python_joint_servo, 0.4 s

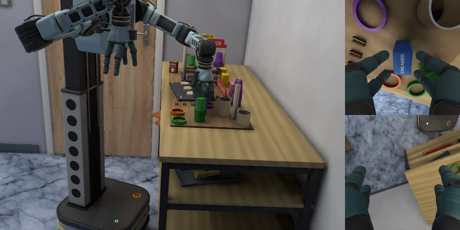R joints -47 80 73 124 99 -115 -62, 319 -412 308, 0 0 -100, 0 100 0, 112, tips 19 -66 131, 19 66 131, -19 66 131, -19 -66 131. L joints 64 16 -74 81 -116 94 19, 489 31 89, 0 0 -100, 75 -66 0, 41, tips 19 28 131, 19 -29 131, -19 -28 131, -19 28 131. Torso joints 776. Base. Camera 857 -1428 619, -30 87 -39, 94 35 6
right.servo_j([-0.813, 1.399, 1.279, 2.164, 1.735, -2.015, -1.091])
right.gripper.move(0.112)
right.move_thumb(0.019, -0.066, 0.131)
right.move_index(0.019, 0.066, 0.131)
right.move_middle(-0.019, 0.066, 0.131)
right.move_ring(-0.019, -0.066, 0.131)
left.servo_j([1.115, 0.280, -1.288, 1.419, -2.024, 1.639, 0.334])
left.gripper.move(0.041)
left.move_thumb(0.019, 0.028, 0.131)
left.move_index(0.019, -0.029, 0.131)
left.move_middle(-0.019, -0.028, 0.131)
left.move_ring(-0.019, 0.028, 0.131)
torso.move(0.776)
base.move(0.000, 0.000, 0.000)

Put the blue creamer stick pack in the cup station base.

left.servo_j([1.088, 0.276, -1.311, 1.392, -2.048, 1.594, 0.322])
left.move_index(0.019, -0.029, 0.132)
left.move_middle(-0.019, -0.029, 0.131)
left.move_ring(-0.019, 0.029, 0.131)
